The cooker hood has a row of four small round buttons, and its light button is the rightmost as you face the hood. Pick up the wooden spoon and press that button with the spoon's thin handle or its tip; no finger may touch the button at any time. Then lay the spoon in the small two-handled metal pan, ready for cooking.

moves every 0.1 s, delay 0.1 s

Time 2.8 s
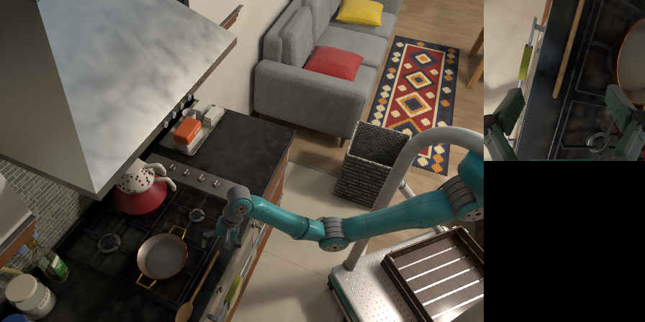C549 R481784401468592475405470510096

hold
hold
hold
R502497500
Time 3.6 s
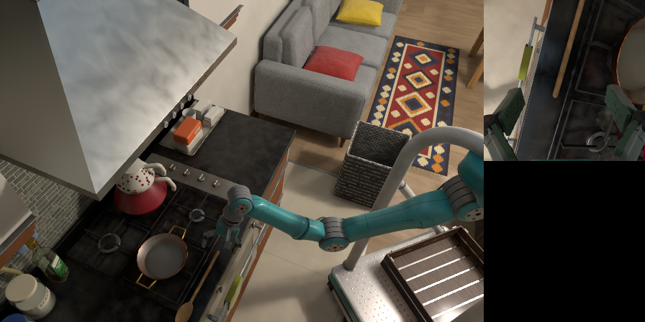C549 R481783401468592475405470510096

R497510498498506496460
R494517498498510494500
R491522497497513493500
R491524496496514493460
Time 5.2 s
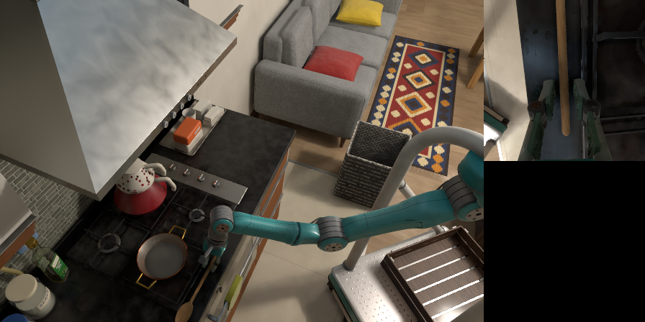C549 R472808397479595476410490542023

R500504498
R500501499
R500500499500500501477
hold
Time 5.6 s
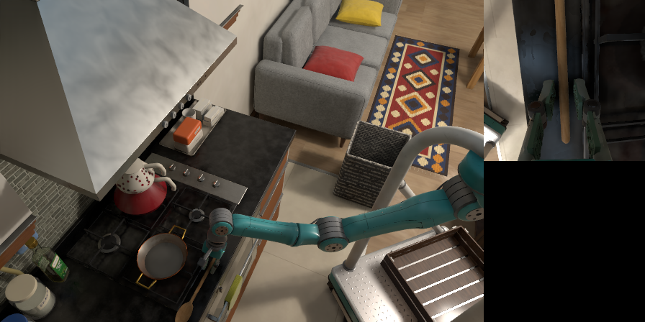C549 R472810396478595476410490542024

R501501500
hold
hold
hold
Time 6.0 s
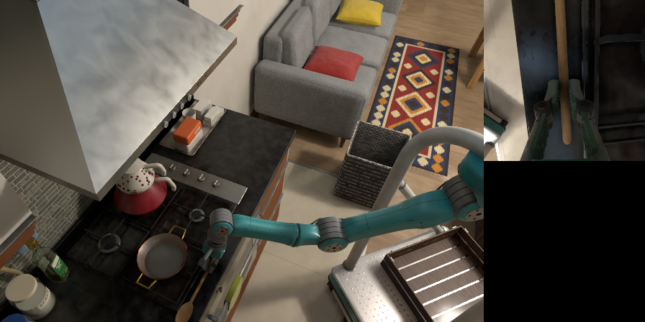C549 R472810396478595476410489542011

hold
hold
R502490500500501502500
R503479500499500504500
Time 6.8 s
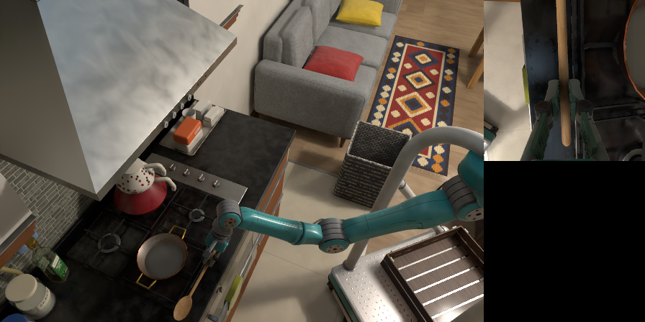C549 R473794396467591474411479541011

R508448503495492513500
R509447503495490514500
R510447504495490514500
R510446504495490515500
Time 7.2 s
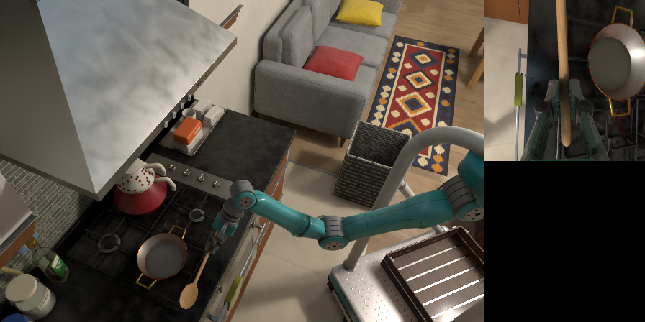C549 R476771398453581464412464532011

R509446504495490515500
R509446505496490515500
R510446504496490516500
R510446504497490517500
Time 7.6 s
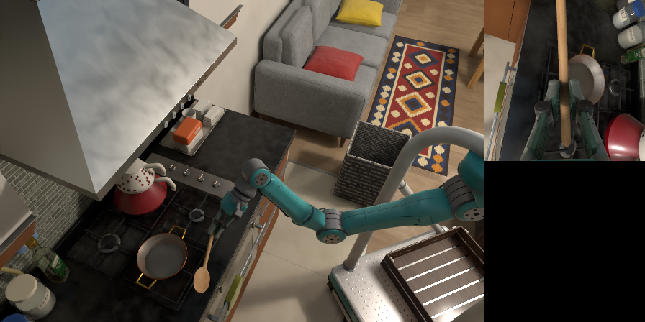C549 R480748400443566451419445521011

R510446504497490517500
R510446504497491517500
R511446504498491517500
R511446504499491517500
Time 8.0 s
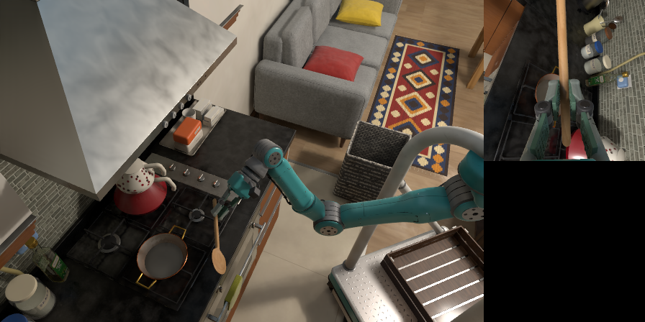C549 R484724401436548440433427513011

R510446505499492518500
R511446504499492518500
R511446504499492518500
R511446504499493518500
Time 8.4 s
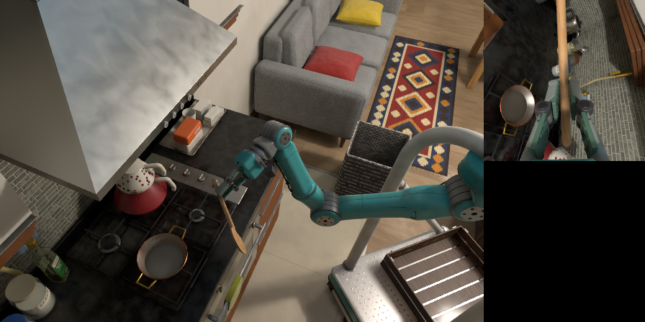C549 R489701403433530432454411506011

R511446504500493518500
R511446505500493518500
R511447505500493518500
R512448504500493518500
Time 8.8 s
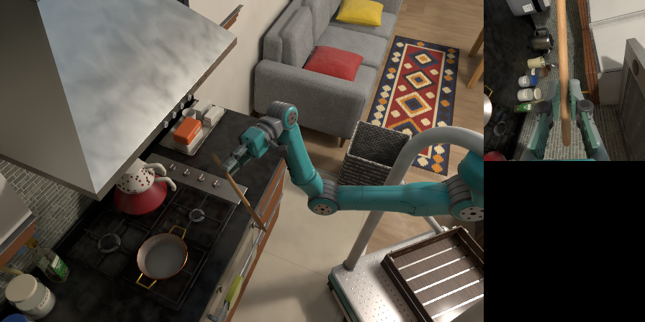C549 R493677405436512424480402501011

R510457503500495515500
R507469502500497511500
R504484501499498506500
hold
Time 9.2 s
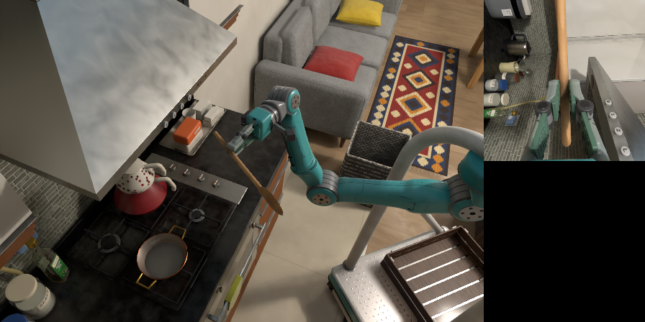C549 R496661407440500420499400500011

hold
hold
hold
hold
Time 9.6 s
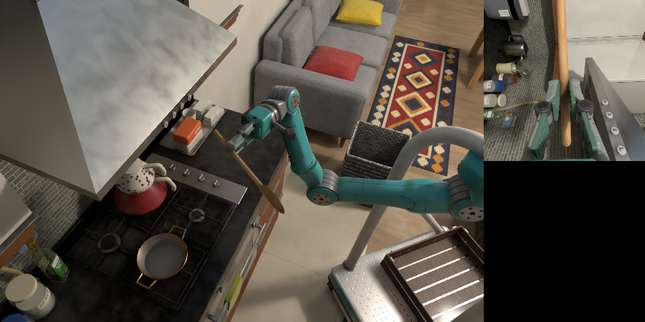C549 R496661407440499420500400501011

hold
R502499499
hold
hold
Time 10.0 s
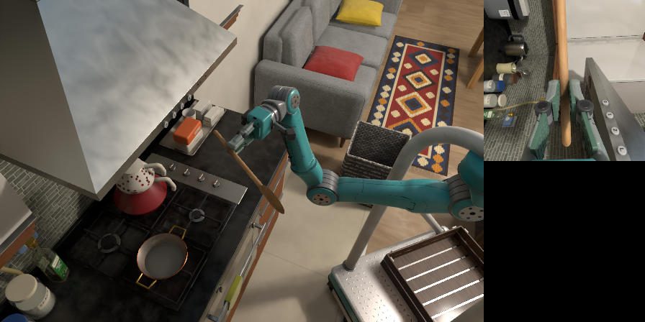C549 R496661407440500420500400501011

R502498500
hold
R500492500
R497482500
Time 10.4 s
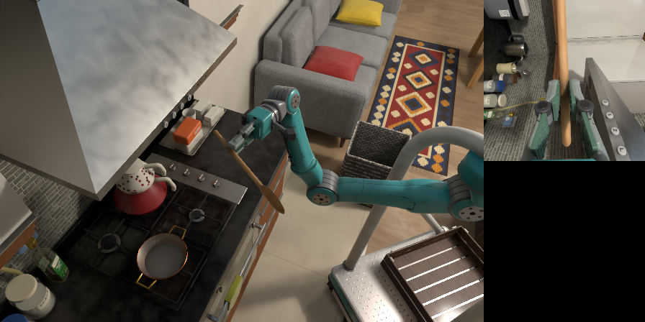C549 R496660407440500420500400501011

R494469501
R490456502
R486454504501501500500
R483461506
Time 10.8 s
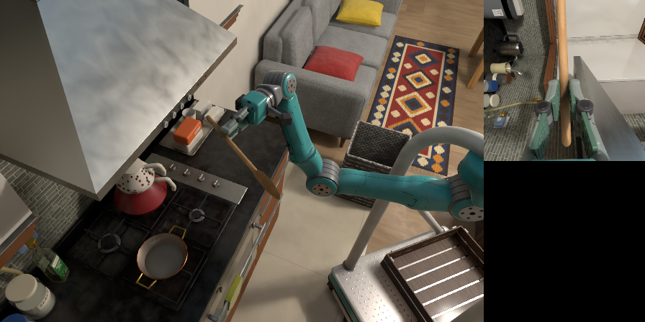C549 R492646407441500419500400500011

R483474507
R486487506
R489495505
R491497505
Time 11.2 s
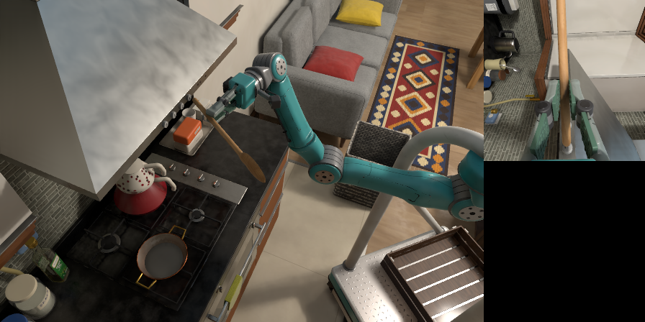C549 R484637410440501420499400499011

R494498504
hold
hold
hold
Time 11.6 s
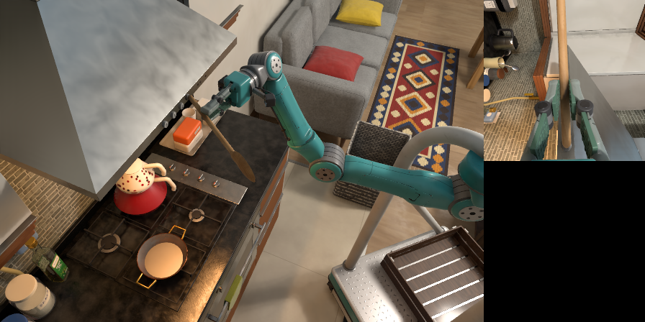C549 R482636411440500420500400500011

R510500497
R519502492
R527509488499501497500
R531519486499503494500
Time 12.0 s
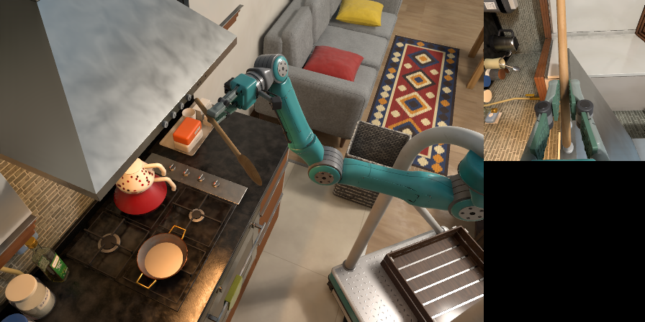C549 R487638409439501420499400500011

R518534492499506489500
R501546499498508484500
R492551504498509481500
R489551506498510481500
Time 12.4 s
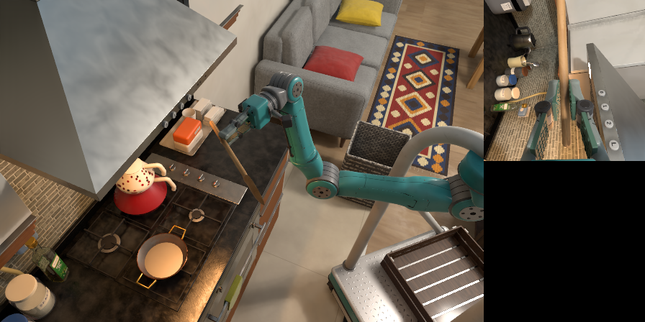C549 R491655407432511427480402504011

R488551507498511482500
R487551507498511482500
R487551507499512482500
R488551507499512482500
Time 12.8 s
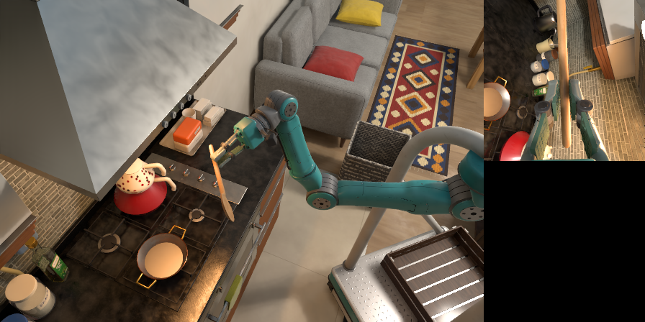C549 R485678410426528439455412513011

R488551507499512483500
R488551507499512483500
R488551506500513484500
R488551507500513484500
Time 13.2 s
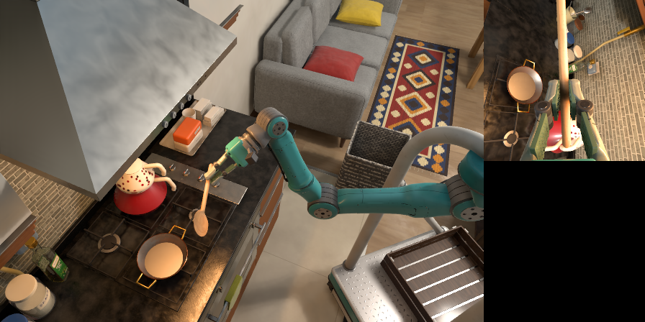C549 R479702414426547452437426525011

R489550507500514485500
R489550507501514485500
R488551507502514485500
R488550508502514486500
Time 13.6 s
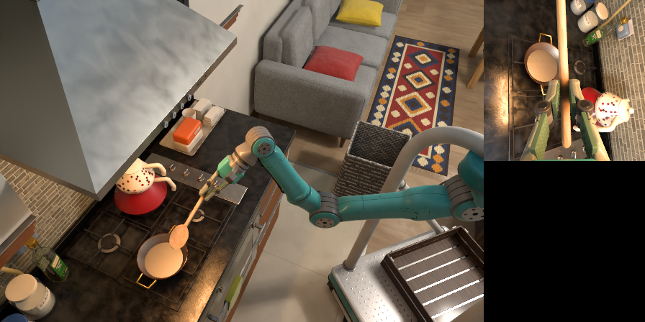C549 R473726417431564467428443539011

R489550507502514487500
R489550507503515488500
R488550507504515488500
R488550506504514488500
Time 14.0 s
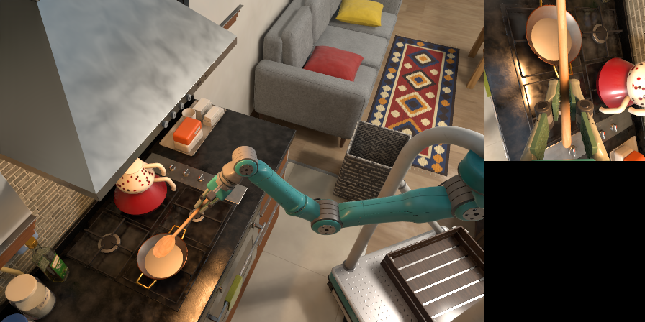C549 R467749420440579484428456553011

R489550507504515489500
R489548507504515490500
R491538505503511492500
R494526504503508494500
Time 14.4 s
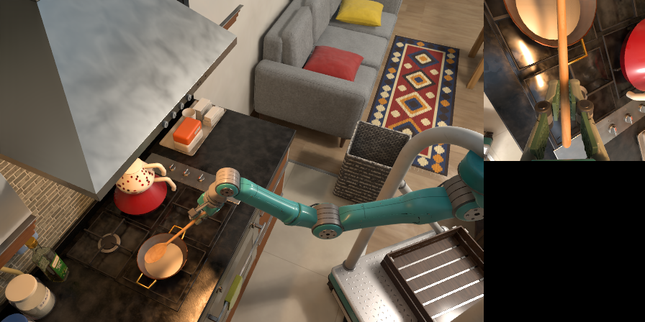C549 R462772423454589501434465566011

R498512502
R500502500
R501498500500500500500
hold
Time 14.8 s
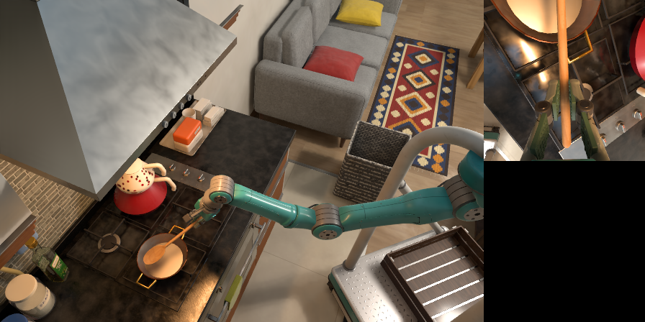C549 R461777424457590505436466569011

R501499500
R500502499501500497500
R498507498503500494500
R498512498505500492500
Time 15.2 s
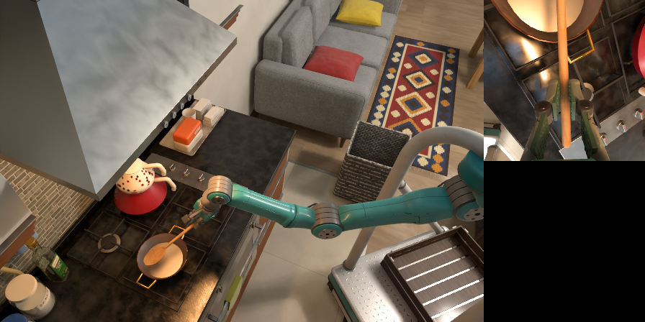C549 R460778424461592506435468569011

R498515498505499491500
R499512499503499494500
R501506500
R502502500
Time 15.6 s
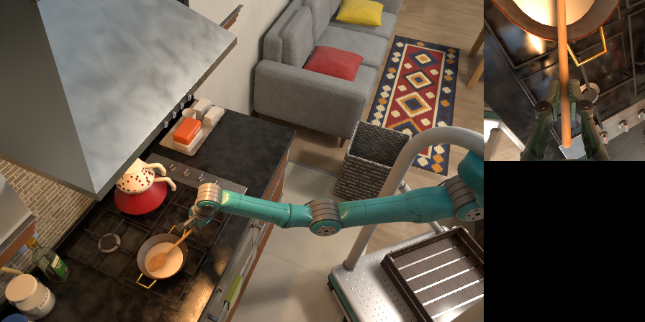C549 R459785423471595511431471566011

hold
hold
hold
hold
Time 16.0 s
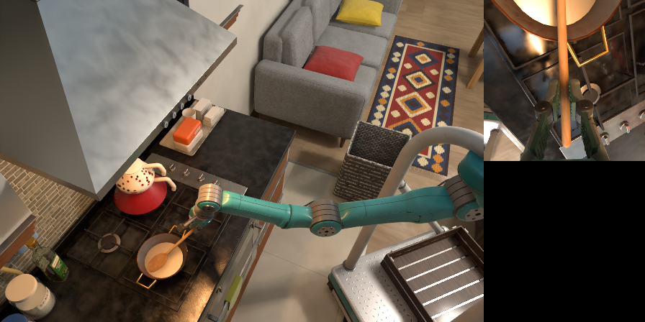C549 R459785423470595511431471566011

R501499500501500500500
R501498501
hold
hold
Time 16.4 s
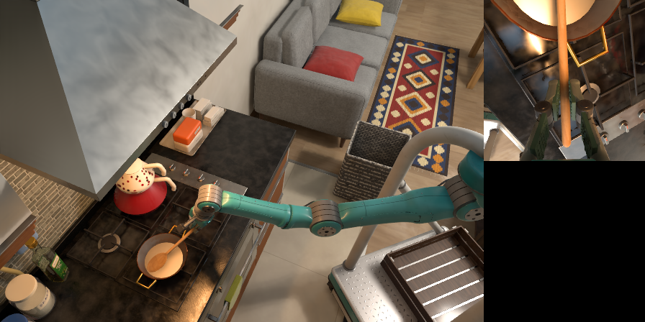C549 R459785424470595512431470566011

hold
R501499500500500500519
hold
hold
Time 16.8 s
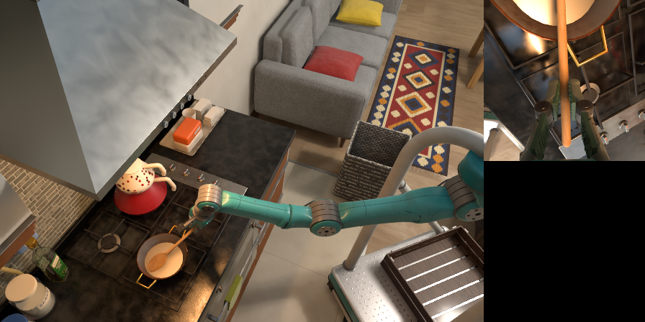C549 R459785424471595512431470566011

hold
hold
hold
R503495499500500500503
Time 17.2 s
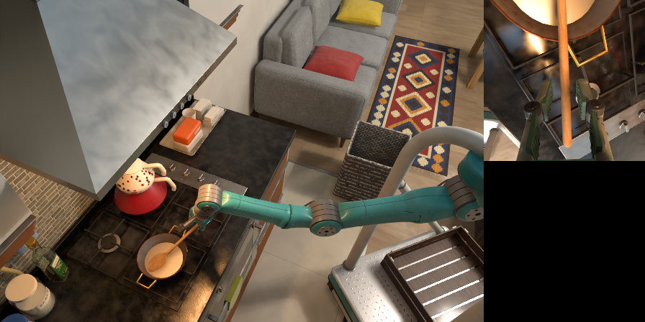C549 R459785424471595512431470566030

R505489498
R507481498500500500509
R510473497
R514469496500500501515
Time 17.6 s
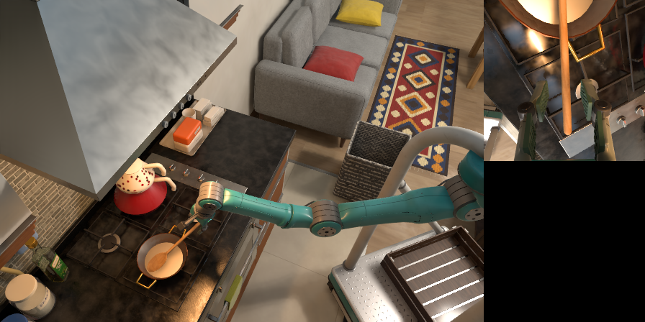C549 R461780423471595512431470566042

R518467496500500503500
R522466496500500504522
R524466495500500504500
R522470495500500503516
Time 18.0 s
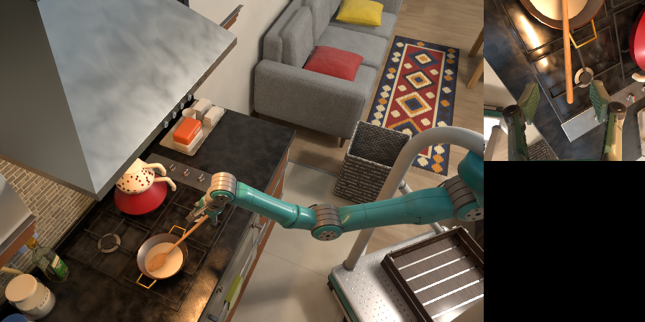C549 R469765421466593512433467566071

R517477496500500502500
R511485498500500501500
R505493499
R502497500500500500500
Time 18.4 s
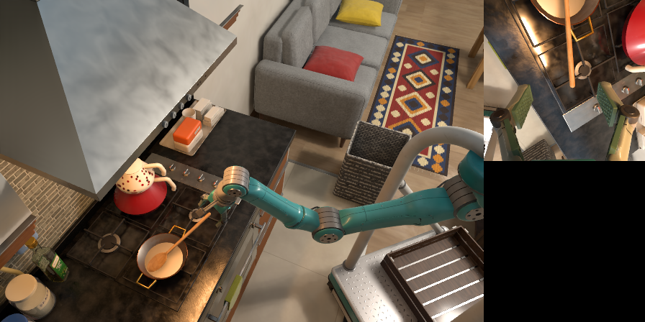C549 R475757420462592512434464566080

hold
R501499500
hold
hold
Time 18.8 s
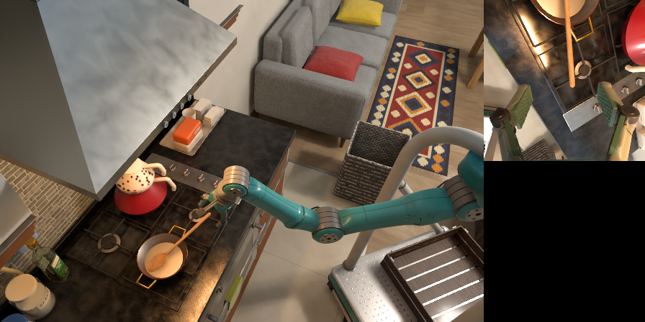C549 R475757420463592512434465566080

hold
hold
hold
hold
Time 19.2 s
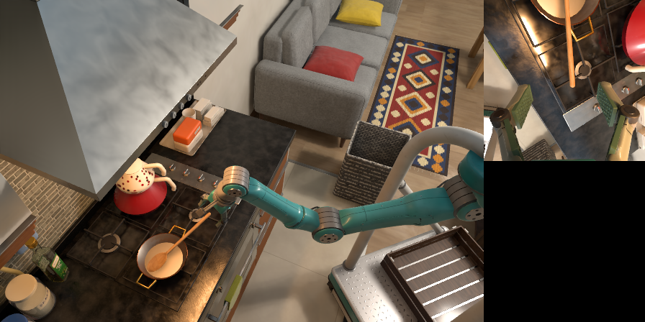C549 R475757420463592512434465566080

hold
hold
hold
hold
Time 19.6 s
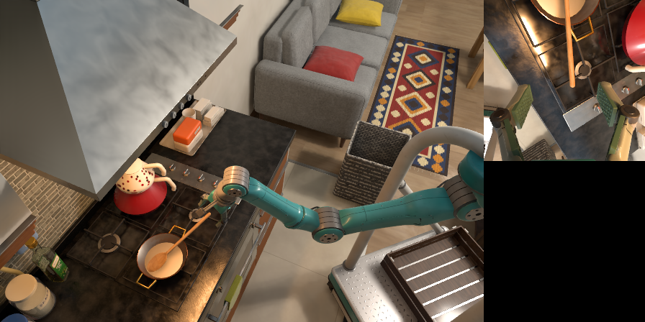C549 R475757420463592512434465566080

hold
hold
hold
hold
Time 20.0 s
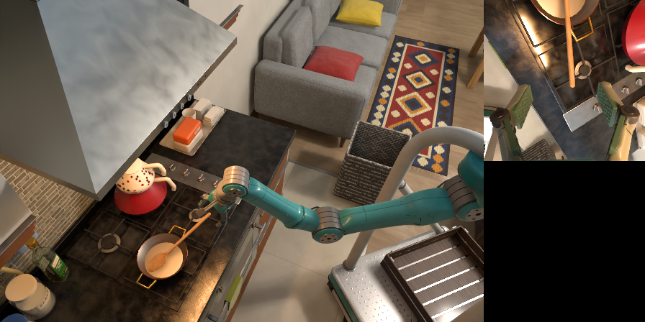C549 R475757420463592512434465566080

done
